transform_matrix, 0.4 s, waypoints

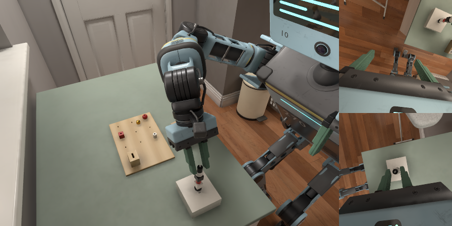R 573 -3 148, 2 42 -91, 100 -5 0, 26. L 420 206 278, 0 0 -100, 0 -100 0, 110. Base. Camera 778 251 617, -34 -66 -67, -88 48 -3
right matrix: 0.051 0.999 0.019 0.573 0.905 -0.054 0.422 -0.003 0.422 -0.004 -0.906 0.148; gripper: 0.026
left matrix: 1.000 0.001 -0.001 0.420 0.001 -1.000 -0.002 0.206 -0.001 0.002 -1.000 0.278; gripper: 0.110
base: 0.000 0.000 0.000

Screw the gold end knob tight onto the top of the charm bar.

right matrix: -0.359 0.928 -0.104 0.585 0.894 0.374 0.248 -0.150 0.269 -0.004 -0.963 0.128
